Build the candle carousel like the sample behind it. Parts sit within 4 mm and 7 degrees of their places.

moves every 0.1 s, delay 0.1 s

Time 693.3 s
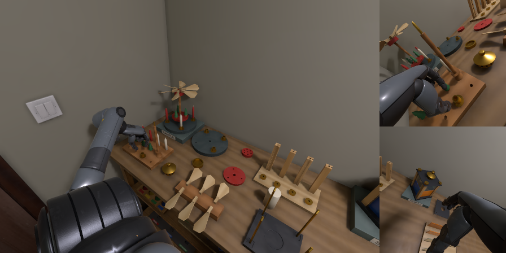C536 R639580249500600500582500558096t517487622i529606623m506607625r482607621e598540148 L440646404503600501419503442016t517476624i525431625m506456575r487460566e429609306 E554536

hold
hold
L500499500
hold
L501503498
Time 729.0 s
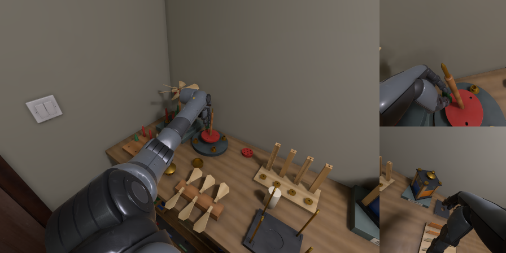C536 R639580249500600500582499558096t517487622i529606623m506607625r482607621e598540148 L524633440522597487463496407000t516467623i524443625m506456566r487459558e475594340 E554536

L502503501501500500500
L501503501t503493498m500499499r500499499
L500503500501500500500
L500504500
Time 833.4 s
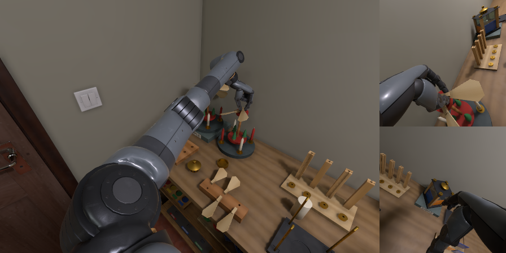C536 R639580249500600500582500558096t517487622i529606623m506607625r482607621e598540148 L563600422506599491400505492000t517464623i524443625m506455563r486458557e501557346 E554536

L496498502
L496501502500499500500
L499503501
L500505501
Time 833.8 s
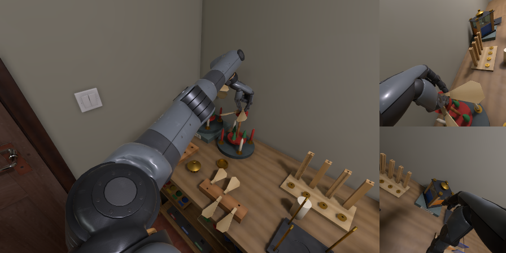C536 R639581249500600500582500558096t517487622i529606623m506607625r482607621e598541148 L562601422505599490400505493000t517464623i524443625m506455563r486458557e503555346 E554536

Le493503503
hold
hold
hold
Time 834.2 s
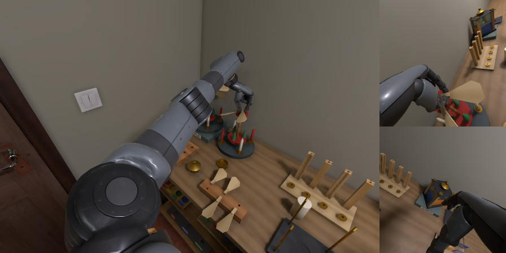C536 R639581249500600500582500558096t517487622i529606623m506607625r482607621e598541148 L562602422505599491400504493000t517464623i524443625m506455563r486458557e501556347 E554536

hold
hold
L500496499
L500493499
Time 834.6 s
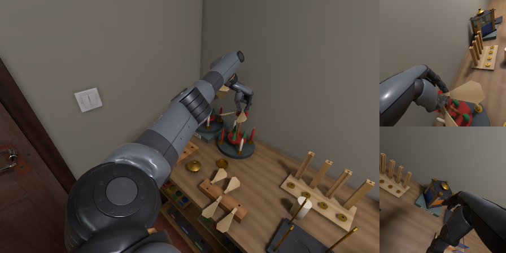C536 R639581249500600500582500558096t517487622i529606623m506607625r482607621e598541148 L562601422505599490400505493000t517464623i524443625m506455563r486458557e500556347 E554536

hold
hold
hold
L500500500499498500500
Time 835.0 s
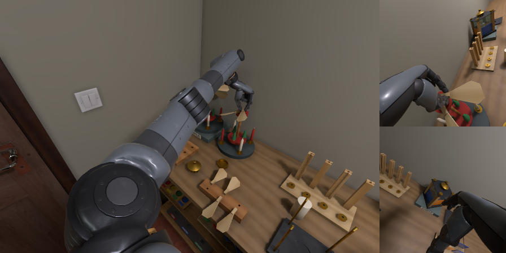C536 R639581249500600500582500558096t517487622i529606623m506607625r482607621e598541148 L562600422505599490400505493000t517464623i524443625m506455563r486458557e500556347 E554536

L500501500498497500500
L499502500498497499500
L500502500
L499503501499499500500
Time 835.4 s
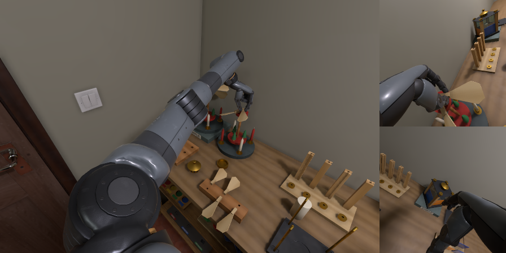C536 R639581249500600500582500558096t517487622i529606623m506607625r482607621e598541148 L562601422506599488401505489000t517464623i524443625m506455563r486458557e498558347 E554536

L500502500
L501503499
L500504500
Le495503502
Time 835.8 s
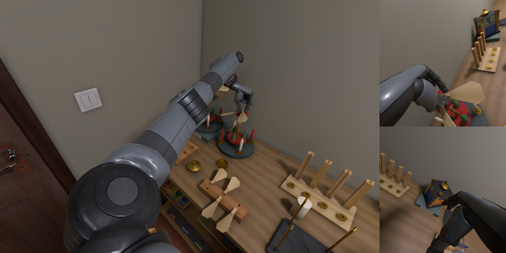C536 R639581249500600500582500558096t517487622i529606623m506607625r482607621e598541148 L562602422506599488401505488000t517464623i524443625m506455563r486458557e500557347 E554536

Le493503502
Le492504503
Le492504503
Le492504503
Le492504503
L500501500
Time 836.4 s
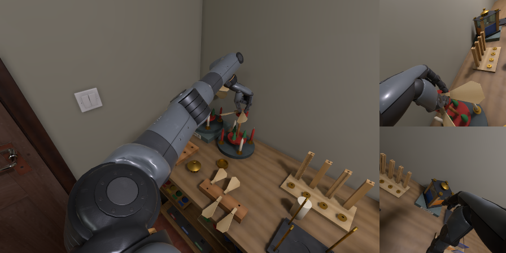C536 R639581249500600500582500558096t517487622i529606623m506607625r482607621e598541148 L562603422506599488401505488000t517464623i524443625m506455563r486458557e500557347 E554536

L500506500
L501509499501500500500
L501507499
hold
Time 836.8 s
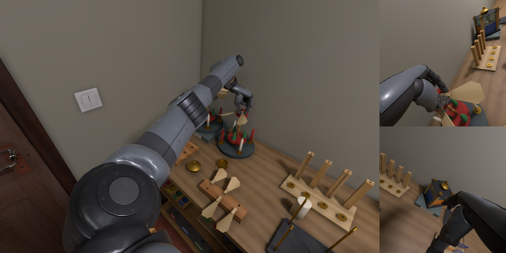C536 R639581249500600500582500558096t517487622i529606623m506607625r482607621e598541148 L562605422506599489401505488000t517463623i524443625m506455563r486458557e498561347 E554536

hold
hold
hold
Lt503492498
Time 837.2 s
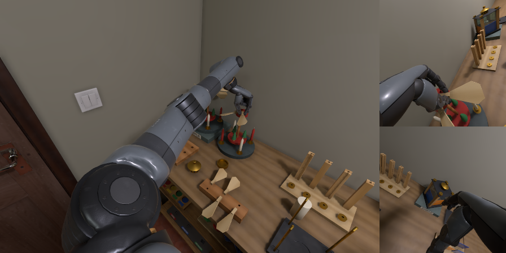C536 R639581249500600500582500558096t517487622i529606623m506607625r482607621e598541148 L562605422506599489401505488000t517463623i524443625m506455563r486458557e498561347 E554536

hold
Lt502496499i500505498
Lt499500500i500500501
Lt499501500i500499500
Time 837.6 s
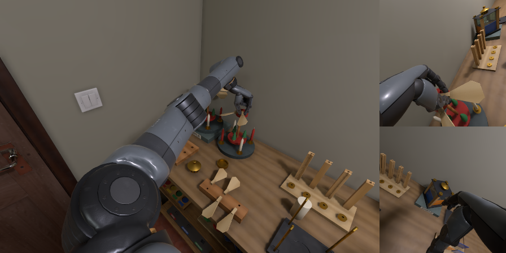C536 R639581249500600500582500558096t517487622i529606623m506607625r482607621e598541148 L562605422506599488401505488000t517464623i524443625m506455563r486458557e498561347 E554536

Lt500502500i500499500
Lt500502500i500498499
L500500500500501500500t500502500i500497500
Lt500502500
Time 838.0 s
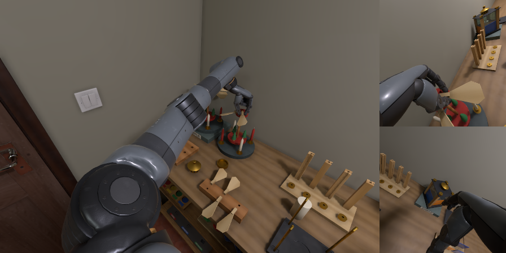C536 R639581249500600500582500558096t517487622i529606623m506607625r482607621e598541148 L562606422506599488401505489002t516466623i525440625m506455563r486458557e499560347 E554536

Lm500501504r500501503
L500496500500499501500m500502507r500502506
L499488500m500502508r500502508
L498484496t501501500m500500506e485512503
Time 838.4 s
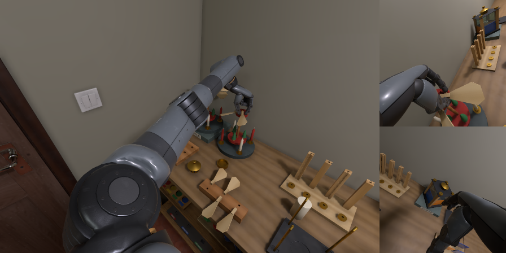C536 R639581249500600500582500558096t517487622i529606623m506607625r482607621e598541148 L562603422505599488401504488003t516468623i525439625m506457569r487460562e499559347 E554536

L496485489m500499505r500500504
L494487483500501499500
L490489473501503499500r500500502
L486492463501504500500m500500501
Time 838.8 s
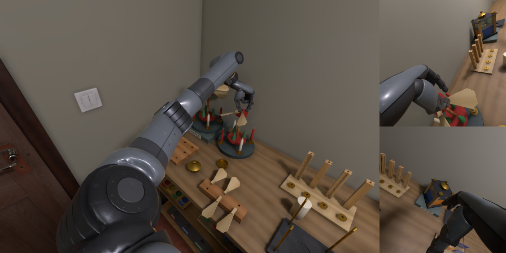C536 R639581249500600500582500558096t517487622i529606623m506607625r482607621e598541148 L561598416506599489401505489005t517469624i525439625m506456574r487460566e489567349 E554536

L483497456501506500500
L480506452502508499500
L477514452502509499500
L476518453502509499500e451514485
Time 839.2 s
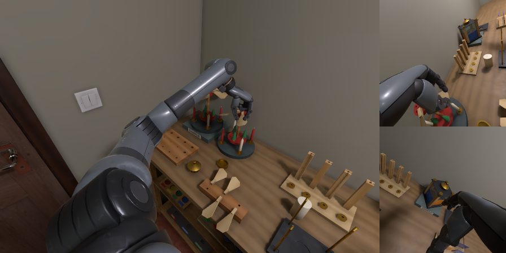C536 R639581249500600500582500558096t517487622i529606623m506607625r482607621e598541148 L551599395506600493400506500005t517469623i525439625m506457574r487460567e461580345 E554536

L477522454502509500500
L479526455502509500500
L480530457502509499500e470523477
L482533459502509499500e474525475
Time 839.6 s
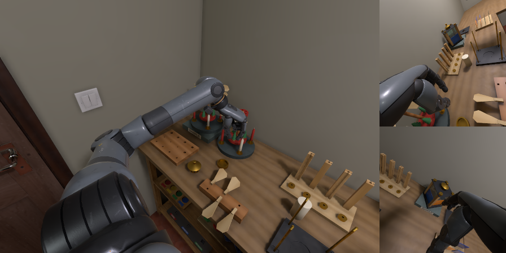C536 R639581249500600500582500558096t517487622i529606623m506607625r482607621e598541148 L541610376506600497401506513005t517469623i525439625m506457574r487460567e444587337 E554536

L484536461502509499500
L485538464502509500500
L487540465502509500500
L488542466503509500500
